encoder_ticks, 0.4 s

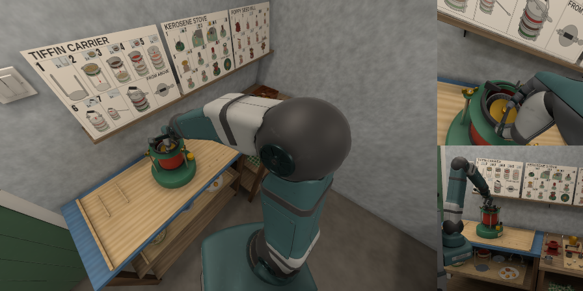R joints -33 8 118 12 26, 487 316 267, -4 28 -96, 97 23 3, 18, tips 14 25 124, 15 69 125, 7 45 62. Torso joints 624. Base. Camera 18 161 773, 65 -10 -75, -15 -99 0
1668,2141,3390,2190,2338,18,14,25,124,15,69,125,7,45,62,624,0,0,2048

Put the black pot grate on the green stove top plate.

1667,2135,3423,2130,2348,2,17,47,117,18,47,118,7,45,62,624,0,0,2048
